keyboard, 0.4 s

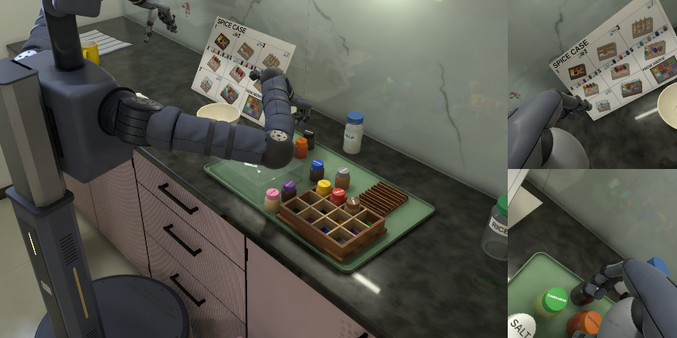R 121 852 1477, 0 100 0, 75 0 66, 48, tips 15 15 124, 24 78 125, 7 78 125, -10 40 66, -21 39 59. L -302 626 1674, 0 100 0, -64 0 -77, 96, tips 15 12 123, 21 -106 124, 4 -106 125, -13 -107 122, -28 -104 102. Base. Camera 960, 0 57 82, 100 0 0

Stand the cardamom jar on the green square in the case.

R> a13 f13 w32 q4
